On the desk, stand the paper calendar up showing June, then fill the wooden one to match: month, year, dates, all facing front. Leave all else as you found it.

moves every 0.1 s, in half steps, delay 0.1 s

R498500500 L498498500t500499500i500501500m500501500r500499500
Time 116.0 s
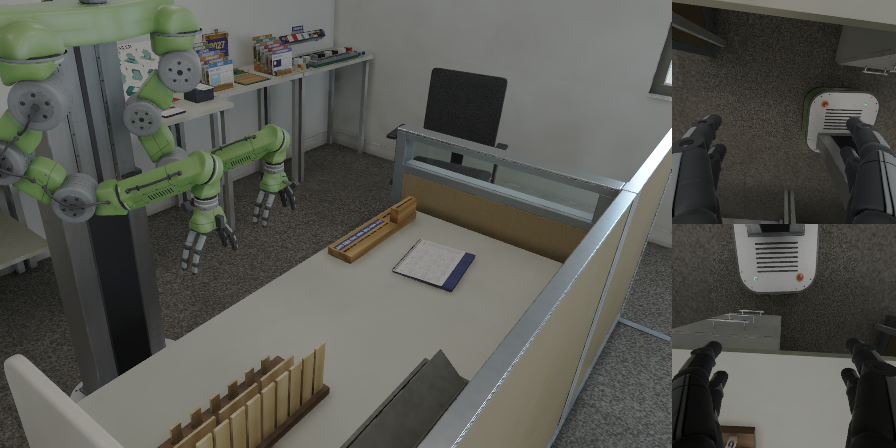C530 R422701557500600500554500584126t518426647i518574647m482574647r482426647e348653542 L456711639500600500446500416126t518574647i518426647m482426647r482574647e383664621

R508502485494494495500t500506500i500494500m500494500r500506500 L502496496500504500500t500494500i500506500m500506500r500494500
R522504464485486490500t500512500i500489500m500489500r500511500 L509494493498512500500t500488500i500512500m500512500r500488500
R543502436472476483500t500511500i500489500m500489500r500511500 L519490490498522498500t500489500i500512500m500512500r500488500
R559500410458466476500t500509499i500489499m500490499r500510499 L526484485496530498500t500491500i500511500m500511500r500489500
R571490395449458473500t500506500i500489500m500489500r500511500 L530480481496534500500t500494500i500511500m500511500r500489500
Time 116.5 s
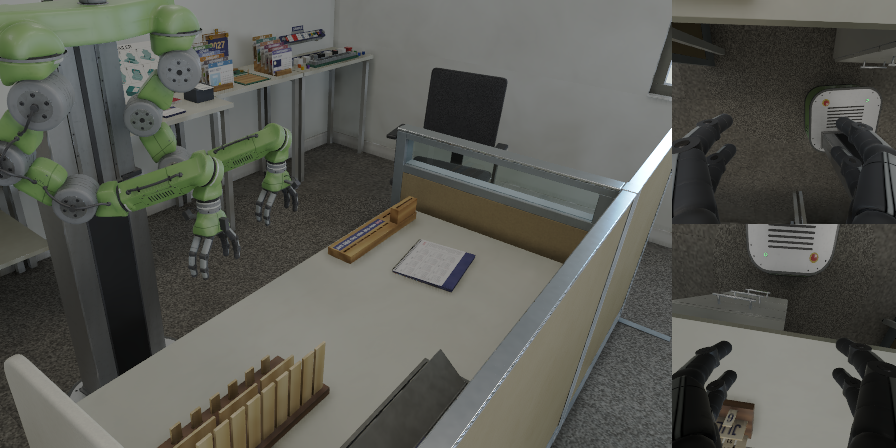C530 R428701547509599487544508590108t518438647i518562647m482562647r482438647e348654542 L459709638501600499437500422107t518562647i518439647m482439647r482561647e385664621

R573478393444456474500t500505500i500489500m500489500r500511500 L530480479496536500500t500495500i500511500m500511500r500489500
R573466397440454478500t500505500i500488500m500488500r500512500 L530482479496536498500t500495500i500511500m500511500r500489500
R570456405438454482500t500507500i500489500m500489500r500511500 L530480477494536497500t500493500i500511500m500511500r500489500
R569444415435456485500t500508500i500496500m500496500r500504500e498506498 L529478477494536497500t500492500i500511500m500511500r500489500
R566436422433458487500t500508500i500496500m500496500r500504500e498504498 L530478477496534498500t500491500i500512500m500512500r500488500
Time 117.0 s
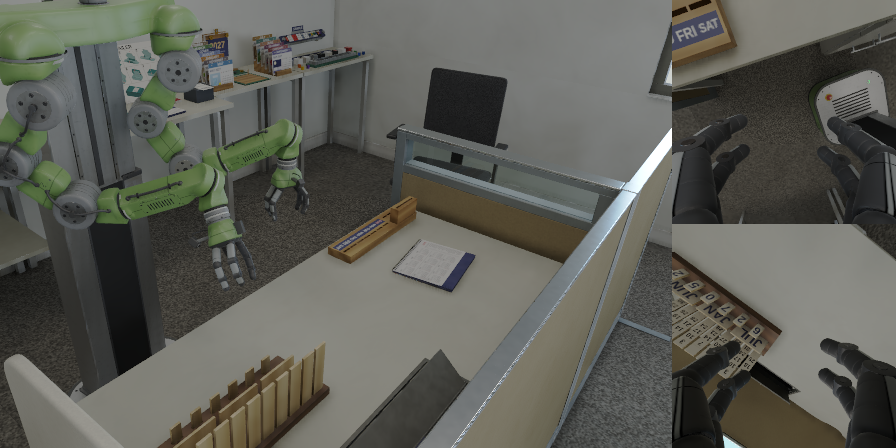C530 R449693520539578451512548587082t518448647i518545647m482546647r482454647e348657541 L467704632501600495415498447081t518552647i518455647m482455647r482545647e393663623

R563428434433458491500i500499500m500499500r500501500e498504498 L529480477496534498500t500491500i500512500m500512500r500488500
R560424444430458495500t500506500i500483498m500483498r500517498 L529480475496536496500t500491500i500512500m500512500r500488500
R559418458430462497500t500499500i500499500m500499500r500501500 L527480473494536495500t500492500i500512500m500512500r500488500
R556418467430462499500t500501500i500499500m500499500r500501500 L527480473494536497500t500490500i500513500m500513500r500487500
R554416479430464501500t500501500i500507501m500507501r500493501 L527480475494536497500t500488500i500506500m500506500r500494500
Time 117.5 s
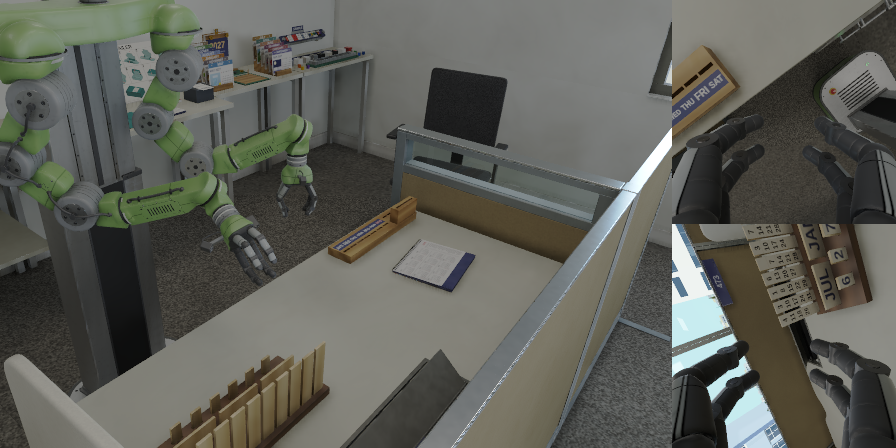C530 R466673504563540434490589545067t518455647i518538646m482538646r482462646e349658541 L475699625501600491403499476050t518539647i518472647m482472647r482528647e401661624

R551418489427466503500t500503500i500504500 L525480472496536496500t500488500i500506500m500506500r500494500
R550420503427468505500t500502500 L525480472496534496500t500487500
R549422511427468505500 L525480470496534496500t500495498i500510497m500511497r500490497
R546428521427470507500 L523482470494536495500t500485494i500524490m500524490r500476490
R543436529427472509500 L523482468494536495500t500496499i500504499m500504499r500496499
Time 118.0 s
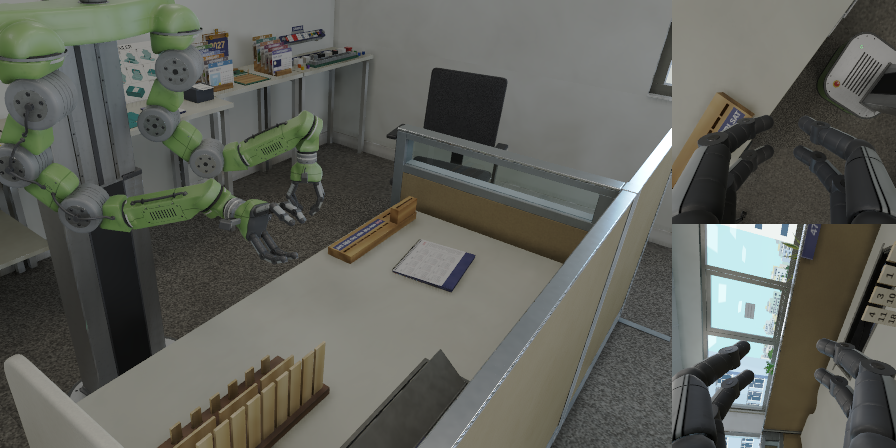C530 R480652504582503442482596479070t518457647i518543647m482543647r482457647e352659541 L483695618500599487400502508023t518522646i518483646m482484646r482517646e409659624

R543442537427472509500 L523484468494536495500t500500502i500492503m500492503r500508503
R542448542429474509500 L523484468496534496500i500486505
R541456546429474509500 L521484468496536496500m500492502
R539464552427474511500 L519484468494536495500
R537474554427474511500 L518486466494536495500
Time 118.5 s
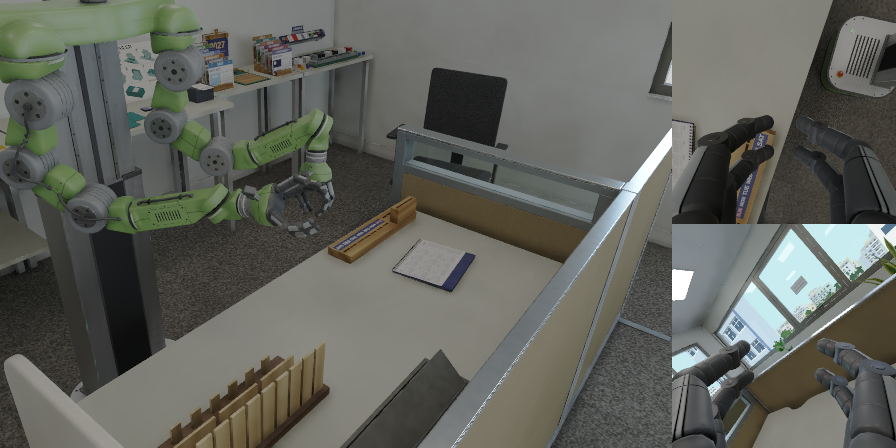C530 R493638515593481469486561422070t518457647i518543647m482543647r482457647e357659540 L489691609499599484408506540023t518520647i518481646m482481647r482519647e417656623

R534482558427476511500 L518486466495534493500
R532492558429476511500 L518486464495534493500
R530502557429474511500 L518486464495536493500
R527512555427474511500 L518488464494536495500
R525518553427474511500 L516490463494536495500
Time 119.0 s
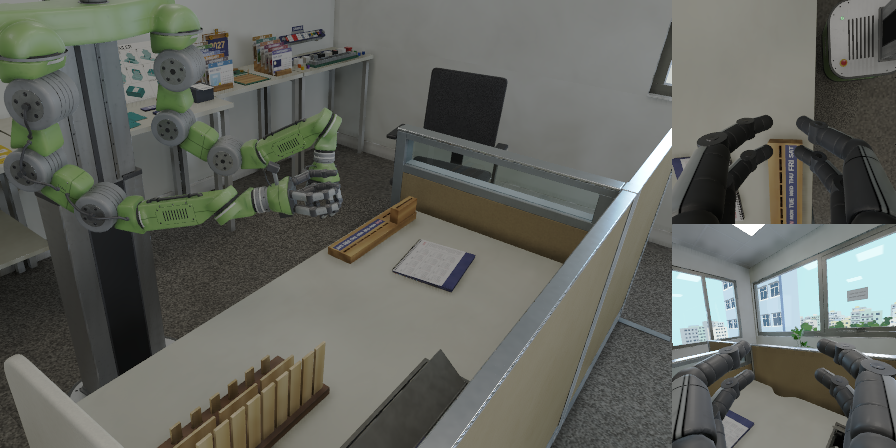C530 R502636531598481504504499400070t518457647i518543647m482543647r482457647e363657538 L494688600498598480426512566024t518520647i518480646m482480647r482520647e424654621

R521526548429472511500 L514490463495534493500
R518534544428472513500 L512490463495534493500
R514542540430470513500 L512490461495534493500
R511546531432468513500 L512490461495534493500
R506554523434464517500 L510490461495536493500
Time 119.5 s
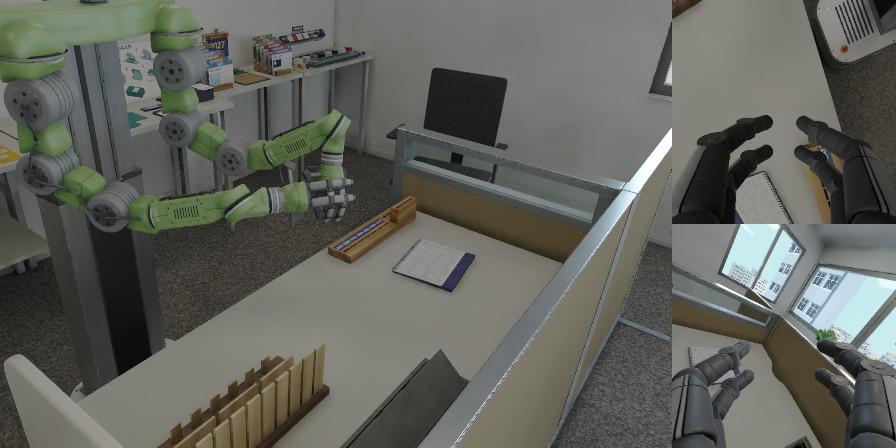C530 R508646544594503534529441425070t518457647i518543647m482543647r482457647e372655536 L499686590495597476451518585024t518520647i518480646m482480647r482520647e430653618

R500560516439458524500 L510492461495536493500
R495562506443454528500 L508492459495536493500
R488564495445454531500 L508492459493534493500
R482564484443454530500 L506492460493534493500
R475560473443454530500 L506494460493534493500
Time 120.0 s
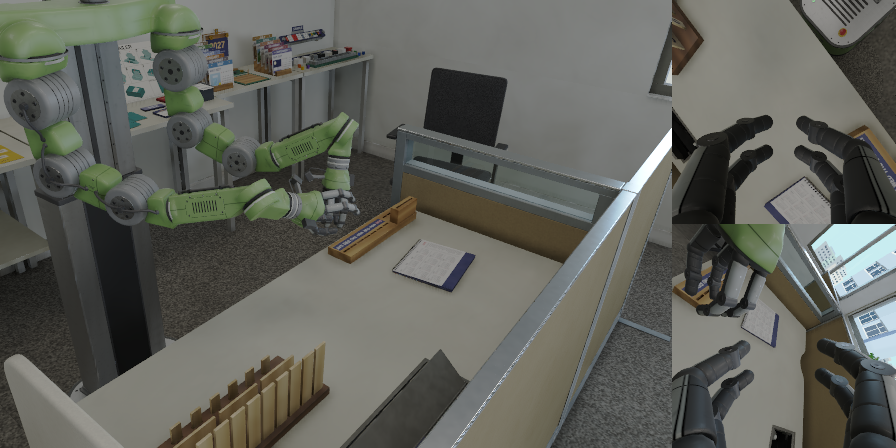C530 R507663547571545554563425480070t518457647i518543647m482543647r482457647e385647531 L502684580493596473481525595024t518520647i518480646m482480647r482520647e436652614

R468556463443454530500 L504494460493534493500
R462552454443454530500 L502492458493534493500
R456544443443454530500 L502492458493534491500
R448534434443456530500 L500492458493536491500
R443524426443456530500 L500492460493536491500
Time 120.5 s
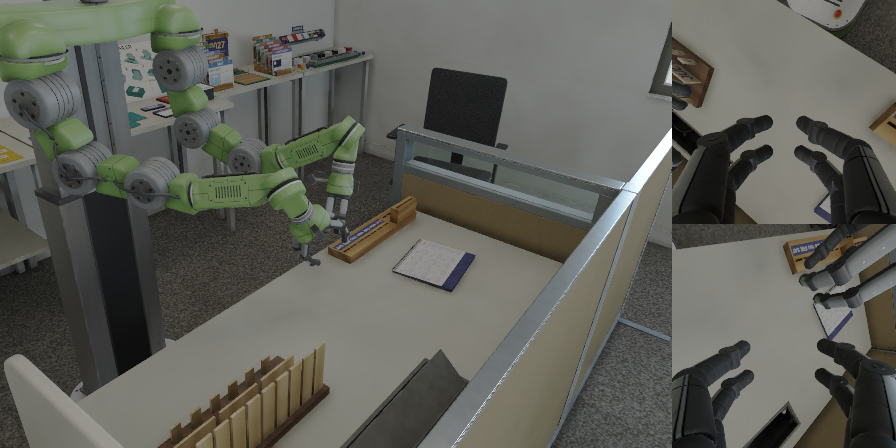C530 R497678534534584542574449543070t518457647i518543647m482543647r482457647e400634526 L504683569490595470513531594024t518520647i518480646m482480647r482520647e441651609

R440516419443456530500 L498492460493534493500
R445506424451460527500 L498492464495530493500
R454500439462470520500 L497494472494522495500
R468496461474482513500 L496496483496514496500
R484498484487492507500 L497496494
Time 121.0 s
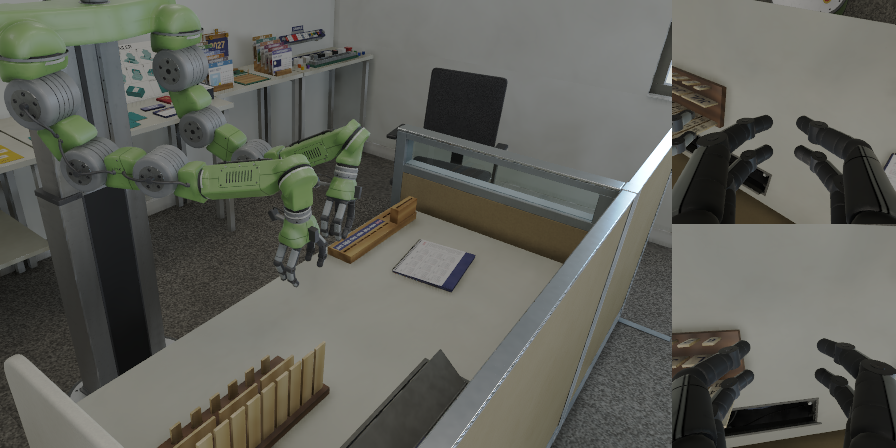C530 R484682515505599509560490580070t518457647i518543647m482543647r482457647e405626526 L504682560487594468539534586024t518520647i518480646m482480647r482520647e444650605

hold
hold
hold
L496498500
R496498500
R494496501 L492496499
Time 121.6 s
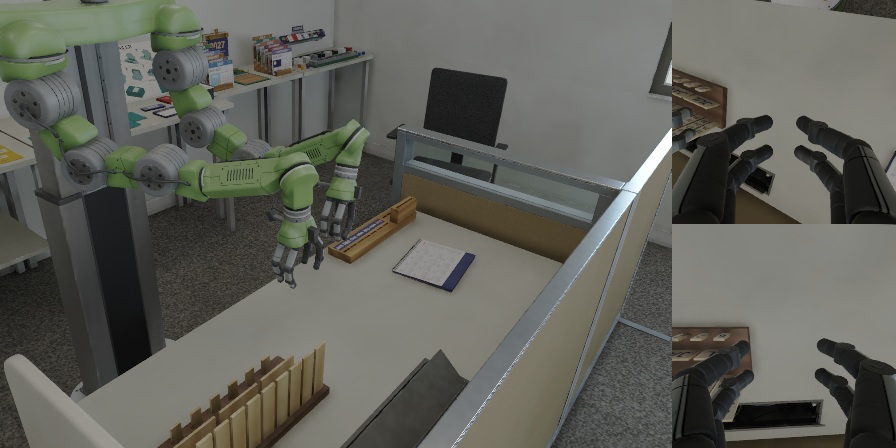C530 R483682514502600506558494581070t518457647i518543647m482543647r482457647e406626527 L504682559487594468540534585024t518520647i518480646m482480647r482520647e444650605

Le492464501
Le494462501
hold
hold
B500501500
B501506499
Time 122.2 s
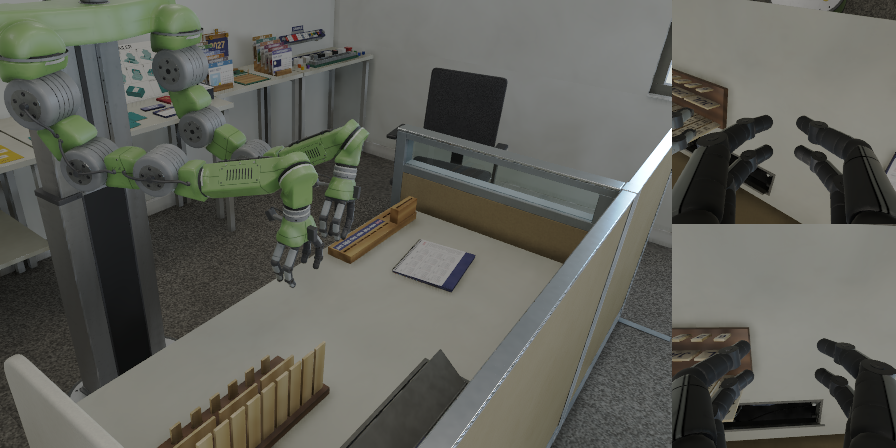C530 R483681514503600506558494581070t518457647i518543647m482543647r482457647e405626527 L504682559487594468540534585024t518520647i518480646m482480647r482520647e444650605

B502513499
B503520498
B504527497
B505534496
B506539496
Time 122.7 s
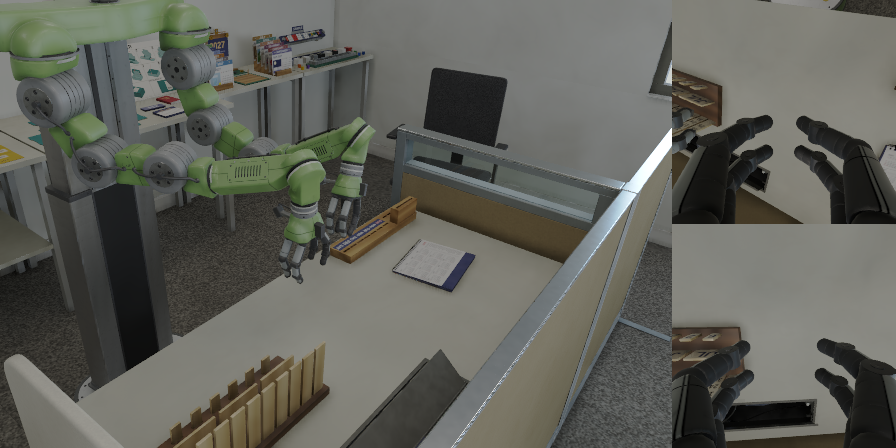C530 R488681520503600506559493580070t518457647i518543647m482543647r482457647e410626532 L509681565487594469541534585024t518520647i518480646m482480647r482520647e449650610

B507544496
B508549495
B509554494
B509558494
B509561494
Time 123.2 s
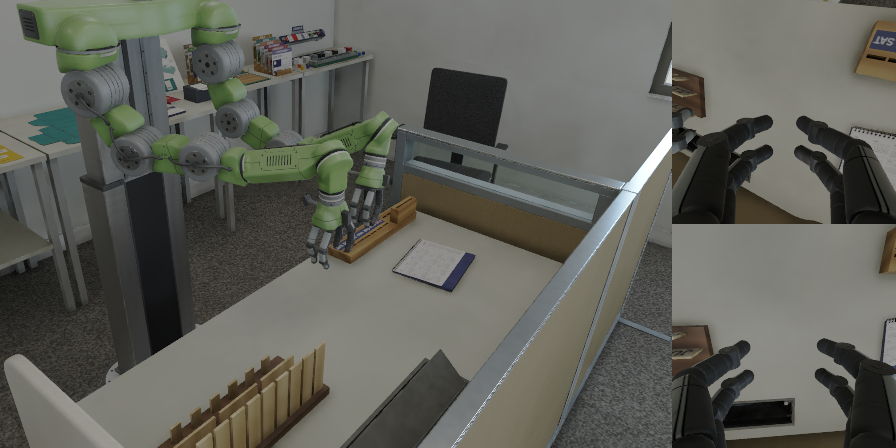C530 R504681536503600506561494579070t518457647i518543647m482543647r482457647e425626549 L526682581486594469542534584024t518520647i518480646m482480647r482520647e465650626

B509563494
B510564494
B510565493
B510565493
R496500498 B510564493
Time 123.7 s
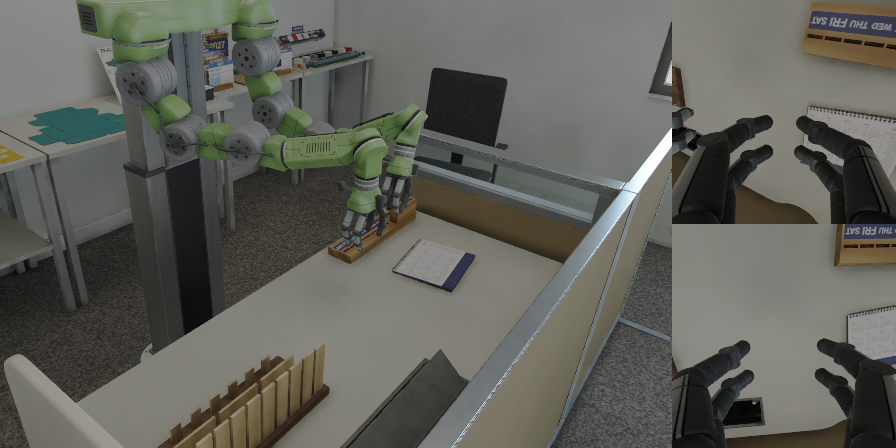C530 R525681558503600506562494578070t518457647i518543647m482543647r482457647e446626572 L548682602486594469544534583024t518520647i518480646m482480647r482520647e488650648

B510562494
B510561494
B509558494
B509554494
B508550495
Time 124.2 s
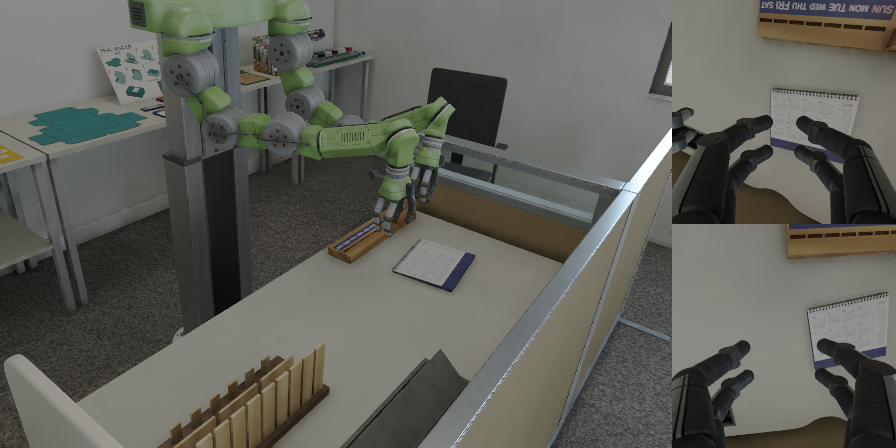C530 R546682578503600506564494577070t518457647i518543647m482543647r482457647e467626594 L570682621485594469546534582024t518520647i518480646m482480647r482520647e511650669

B507545495
B506539496
B505533497
B504527497
B503521498
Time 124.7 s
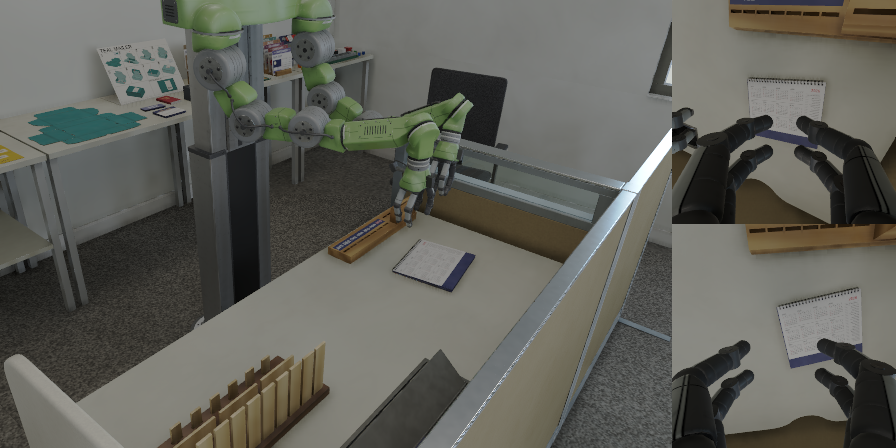C530 R560681591503600506565494576070t518457647i518543647m482543647r482457647e483626609 L585682634484594469547534581024t518520647i518480646m482480647r482520647e528650683

B502514499
B501507499
hold
hold
hold
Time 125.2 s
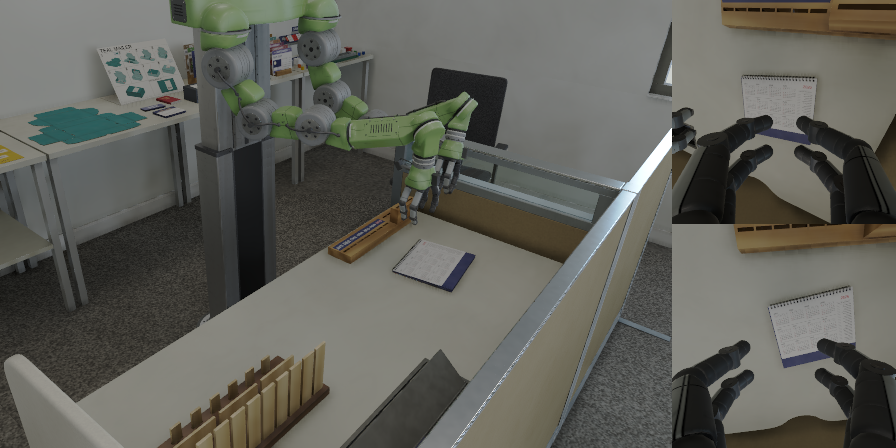C530 R563681594503600506566494575070t518457647i518543647m482543647r482457647e487626613 L588682637484594470548534581024t518520647i518480646m482480647r482520647e532650687

hold
hold
hold
hold
hold
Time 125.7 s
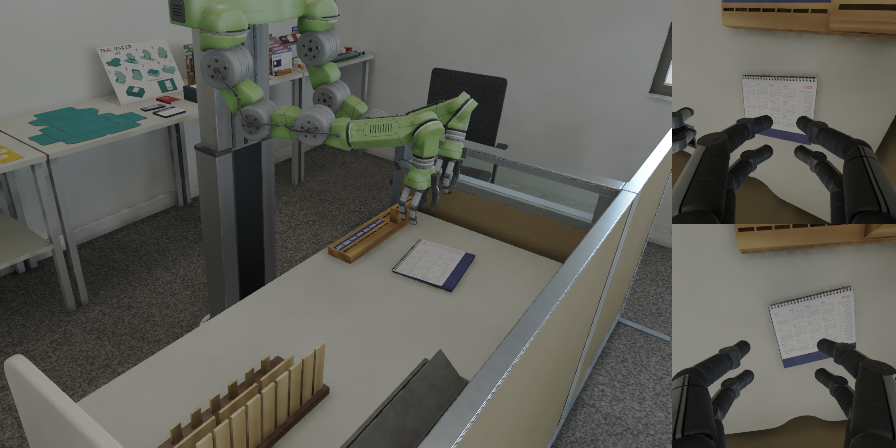C530 R563682594503600506566494575070t518457647i518543647m482543647r482457647e487626613 L588682637484594470548534581024t518520647i518480646m482480647r482520647e532650687

hold
R496500500 L496498500
R496506500e504508498 L496506500e502508498
R498518502e504520498 L498518502e502520498
R496534502e502532498 L498532502e502534498
